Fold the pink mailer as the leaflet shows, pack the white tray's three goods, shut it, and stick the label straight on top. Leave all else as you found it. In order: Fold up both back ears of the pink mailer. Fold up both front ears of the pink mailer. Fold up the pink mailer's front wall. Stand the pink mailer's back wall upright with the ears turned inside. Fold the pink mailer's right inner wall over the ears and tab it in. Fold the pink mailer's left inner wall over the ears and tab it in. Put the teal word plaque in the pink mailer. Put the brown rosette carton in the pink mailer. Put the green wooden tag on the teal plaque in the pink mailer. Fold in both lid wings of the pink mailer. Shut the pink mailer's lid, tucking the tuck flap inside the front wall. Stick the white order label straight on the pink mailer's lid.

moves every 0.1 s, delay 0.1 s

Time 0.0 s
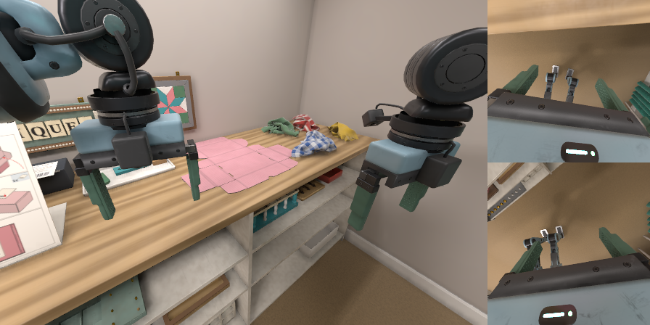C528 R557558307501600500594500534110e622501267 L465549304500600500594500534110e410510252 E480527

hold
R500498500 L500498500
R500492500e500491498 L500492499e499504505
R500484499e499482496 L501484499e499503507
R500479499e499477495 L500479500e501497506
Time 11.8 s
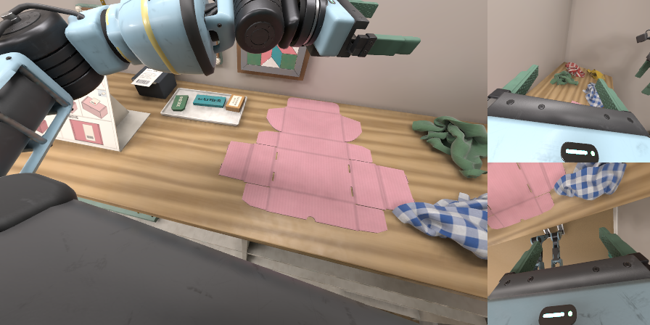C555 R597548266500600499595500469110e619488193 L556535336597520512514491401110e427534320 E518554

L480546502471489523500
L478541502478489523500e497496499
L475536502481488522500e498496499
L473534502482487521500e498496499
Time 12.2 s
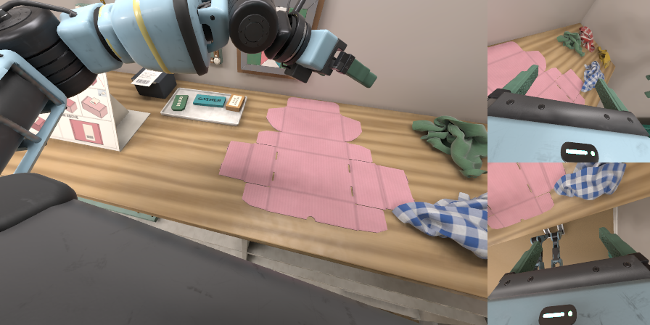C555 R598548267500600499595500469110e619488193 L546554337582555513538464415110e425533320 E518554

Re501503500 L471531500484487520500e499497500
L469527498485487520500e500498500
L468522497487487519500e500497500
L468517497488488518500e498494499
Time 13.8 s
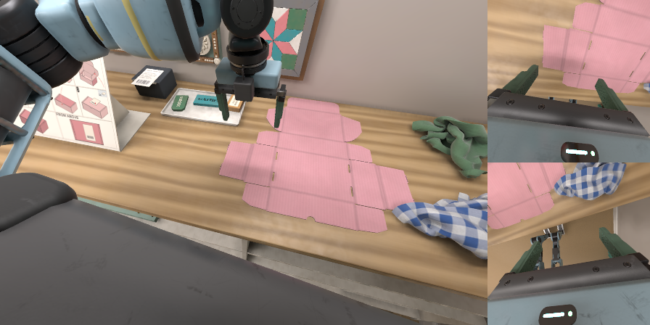C555 R597548267500600499595500469110e619489193 L501574330504600501597496475110e423528319 E518554

L492500498499497504500e501504501
L495500499e499502500
L497499499500499501500
hold
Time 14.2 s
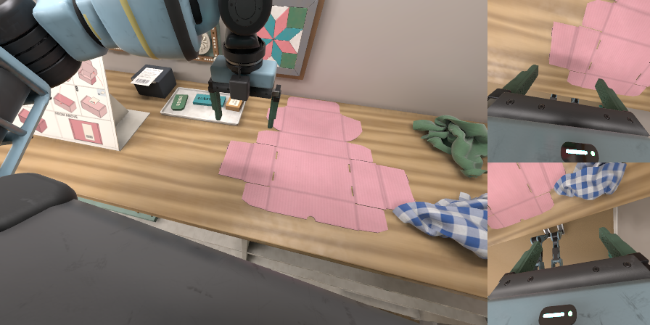C555 R597548267500600500595500469110e619489193 L499574330501600500598499478110e423528319 E518554

hold
hold
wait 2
R501500500
R504499499501501500500
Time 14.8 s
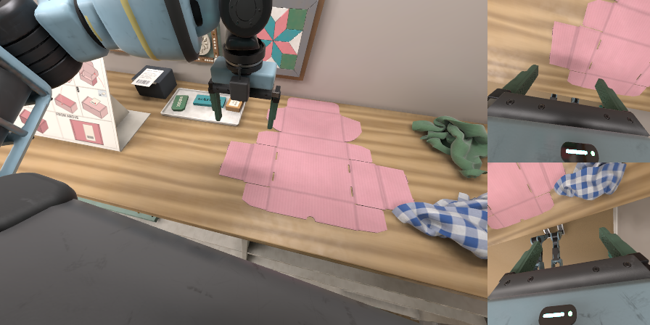C555 R598548267500600499595500469110e619489193 L499574330500600500598500478110e423528319 E518554

R508499498501503501500
R512499496502504501500
R515499496503505501500e504507487
R517499495503506502500e504508485
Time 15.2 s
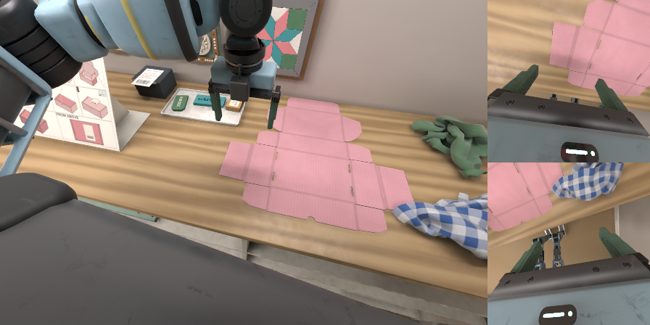C555 R601548266499600502593502464110e621491189 L499574330500600500598500478110e423528319 E518554

R519499494503506503500e505512484
R521500493503507503500e507515483
R523502492504508503500e508518482
R523504491504508504500e508520481
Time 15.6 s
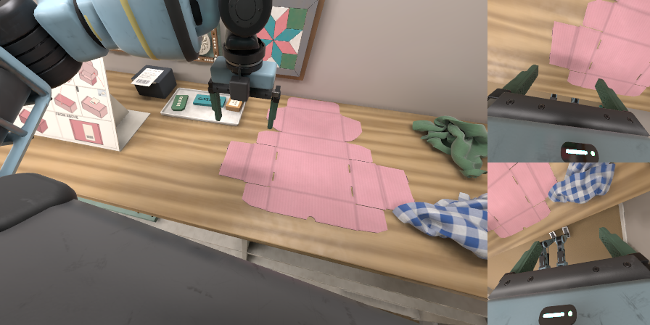C555 R610548263495600507589508455110e624498182 L499574330500600500598500478110e423528319 E518554

R523507491504508505500e509524482 L500501500
R523510492504507506500e509526484
R522513493504507506500
R519516494503507506500
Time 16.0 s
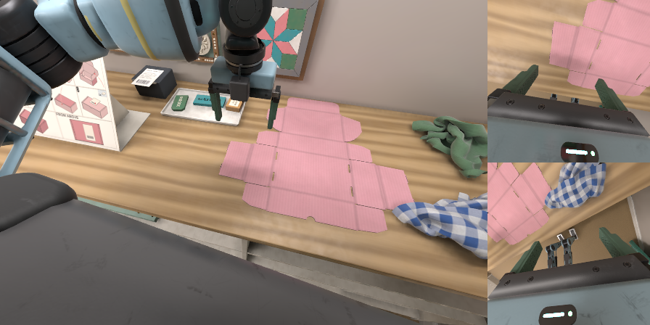C555 R620551259488598514582518446110e628510174 L499574330500600500598500478110e423528319 E518554

R516518497503506507500e510533493
R513521500503504508500e510536497
R510523504502503508500e510537502
R506525507501501507500e510537508
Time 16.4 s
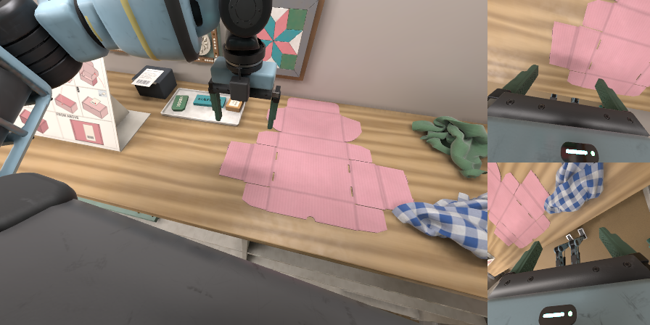C555 R626560259478595520575530441110e632525173 L499574330500600500598500478110e423528319 E518554

R501525512501500507500e509535511
R496525516501498506500e509532517
R493524520500497505500e508533522
R489521523500496505500e507529526
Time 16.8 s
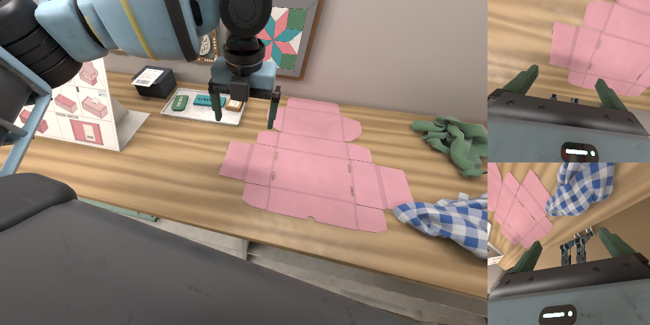C555 R626571264468592521573538443110e636540180 L499574330500600500598500478110e423528319 E518554

R486520526499494504500e505524529
R482517528499493501500e504518534
R480513529499492500500e502515535
R479510528498492499500e501509537
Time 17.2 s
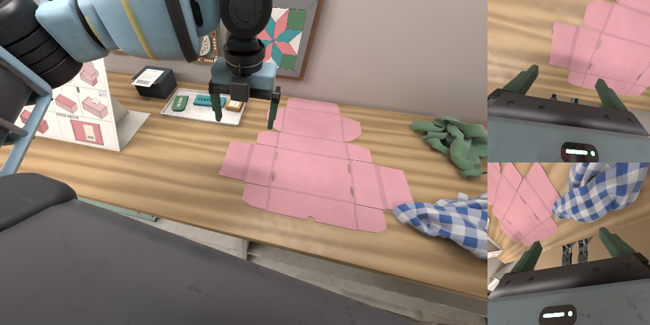C555 R619579276463591516576540449110e638549194 L499574330500600500598500478110e423528319 E518554

R480508528498492497500e499504539
R479506528498492495500e498500538
R479502526498492494500e497494536
R481500524498492493500e495493536
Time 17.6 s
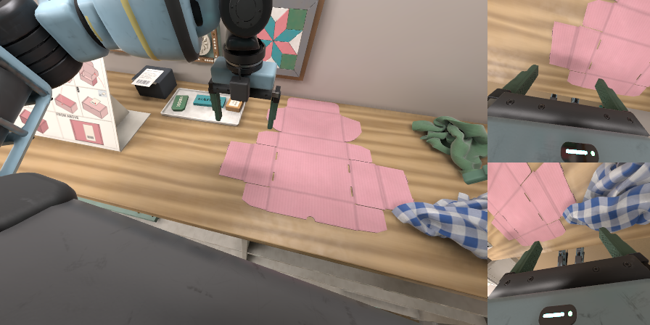C555 R610582288466594509584534458110e637549211 L499574330500600500598500478110e423528319 E518554

R483497523499492492500e494490533
R485497521499492491500e493487531
R487496518499493491500e493486527
R489494517499495491500e492485525
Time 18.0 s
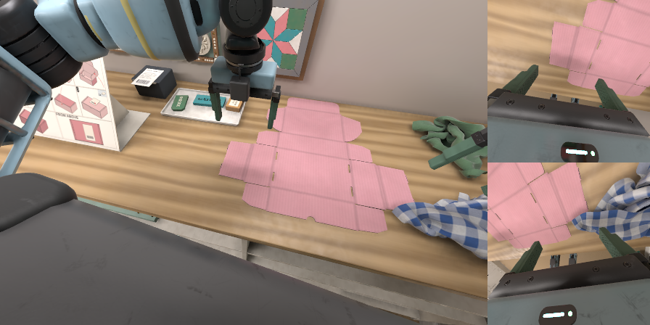C555 R603581298477597503592522468110e634543224 L499574330500600500598500478110e423528319 E518554

R491494514499496491500e492484522
R492494512499496491500e492485519
R494494511500496492500e493487515
R496493510500497493500e493488514
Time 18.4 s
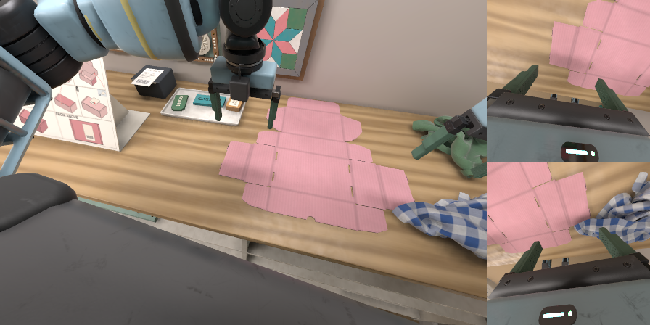C555 R599578304491600501596509474110e630537233 L499574330500600500598500478110e423528319 E518554

R497495507499498494500e494490511
R498495505500498496500e496489506
R499497504500498497500e497492504
R500498502500499498500
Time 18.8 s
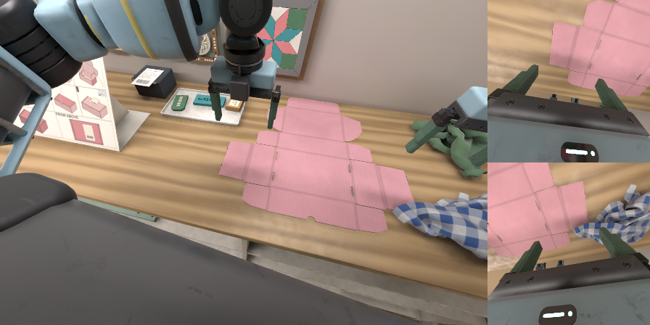C555 R598576307498600500597501477110e628533236 L499574330500600500598500478110e423528319 E518554

R500499501
hold
hold
R501505506500500500460 L502505506500500500460
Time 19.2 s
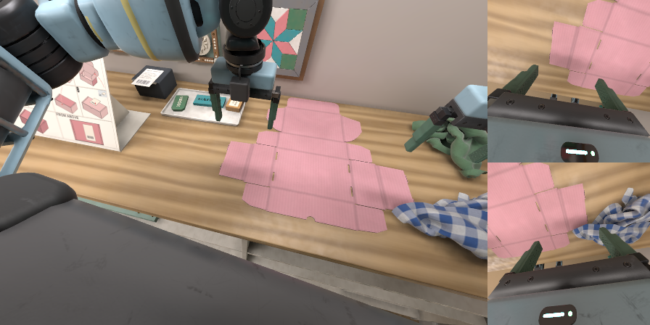C555 R598576307500600500598500478110e628533237 L499574330500600500598500478110e423528319 E518554

R503512513500500500460 L503512513500500500460
R504519521500500500460 L505519520500500501460
R505524527500500500460 L506524526500500501460
R507529533500501500460 L508529533500500500460
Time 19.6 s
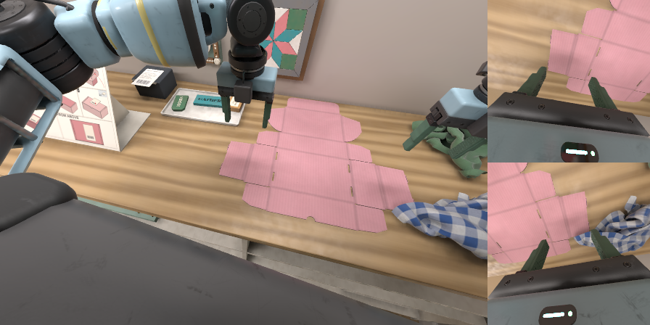C555 R600583316500600500598500478067e625536243 L501582338499600500598500478067e427532320 E518554

R508533537500501500460 L509533537500500500460
R508533537501500499460 L509533536500500500460
R507531534501500499462 L508531533501501500462
R506525527 L506525527
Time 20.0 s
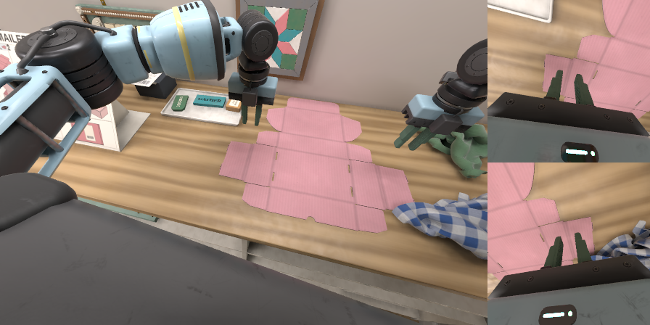C555 R603597331500600500597500477010e616542255 L505595353499600499597500477009e435540320 E518554

R505519521 L505519521e516507500
R503512515e487502513 L504512514
R501507508 L502507508
R501502504 L501503504
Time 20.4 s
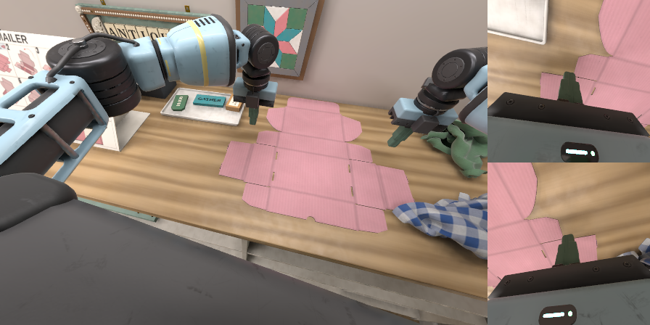C555 R604602338500600500597500477000e610544260 L506601360500600500597500477000e441542320 E518554

L500501501
hold
hold
R499509500 L501509499
R498519501500499500500 L501519499
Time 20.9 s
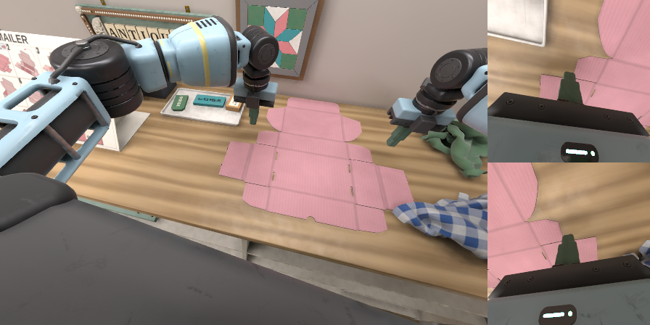C555 R605603338500600500597500477000e610545261 L506602360500600500597500477000e441543320 E518554

R497528501 L502528499
R498531501 L502530500
R498527500 L501526499
R499518500 L500518499
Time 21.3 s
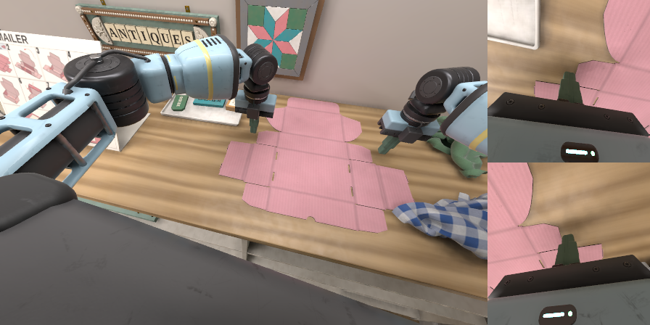C555 R603615338500600500598500478000e608551261 L507614360500600500597500477000e442550320 E518554

R500510501 L500509500
R500506500 L500505500
hold
L500504500
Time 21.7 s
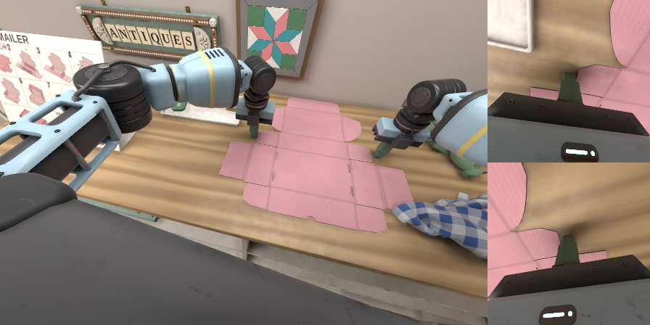C555 R604618339501600500598499478000e607552262 L507617360500600501597500477000e443551320 E518554

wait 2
R493503501 L503502499
R487500502 L505501498
R487499502
R495498501500500502500 L503501499
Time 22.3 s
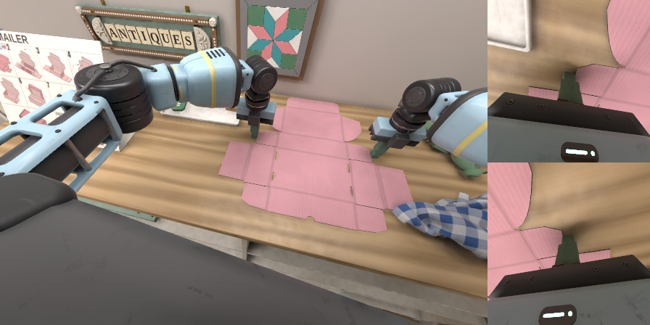C555 R601618338501600500598499478000e607552262 L508616360499600500597501477000e443551319 E518554

R496496501502499506500
R496494501503500510500
R496493501503500515500
R496492501504499518500
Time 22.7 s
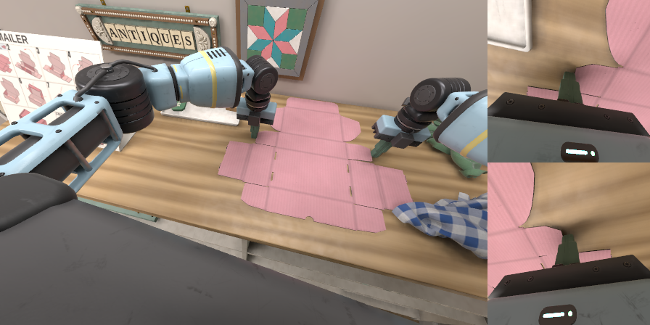C555 R600616339488599503597512478000e609553260 L508617360499600500597501477000e444551320 E518554

R494491502505499519500e507503493
R492490502504500518500e505502495
R488488503503500512500
R484488504501499506500 L503501499499500499500
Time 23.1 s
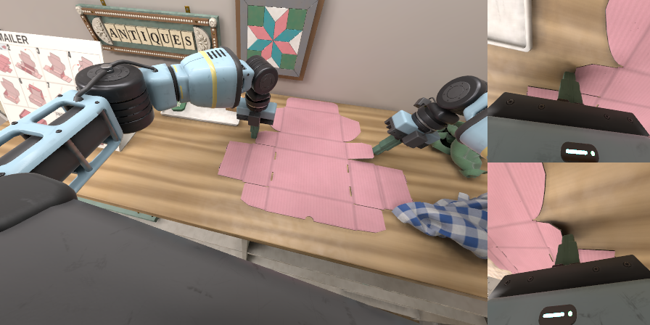C555 R599612339466594508592535479000e612554258 L508616360499600501597501478000e443551320 E518554

R476485506501499503500
R470486507
R472488506500500501500 L502501499500500499500
R472492506
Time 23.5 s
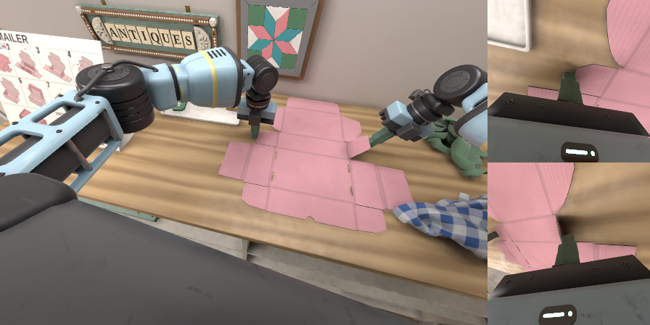C555 R588606341464593508591537480000e610552259 L508616360499600500598501478000e444551319 E518554

R471498507
R470505507
R473513506
R478518505e490506506
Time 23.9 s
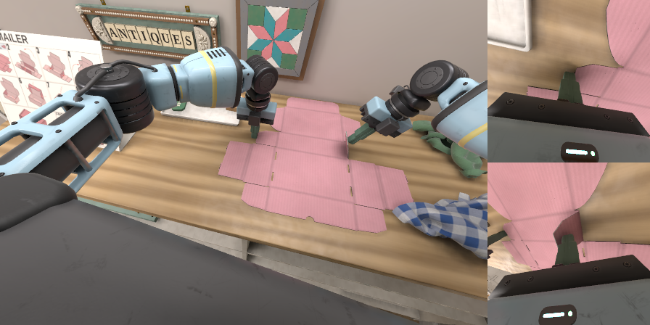C555 R576608344464593508591537480000e606554263 L508616360499600500598501478000e444551319 E518554

R485520504
R490519503
R495516501
R498510501 L503500499
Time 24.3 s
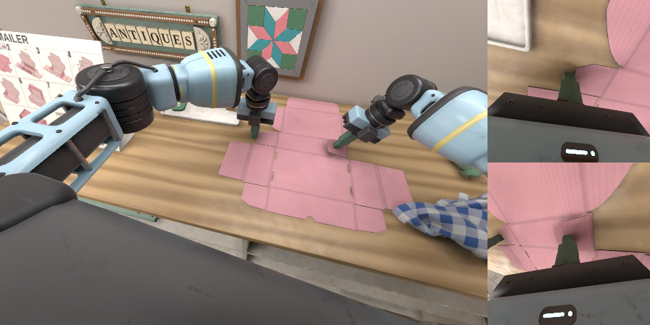C555 R571615345464593508591537480000e603557265 L508617360499600500598501478000e444551319 E518554

R499506500 L505500499
L508500498
L509499498
L508498498
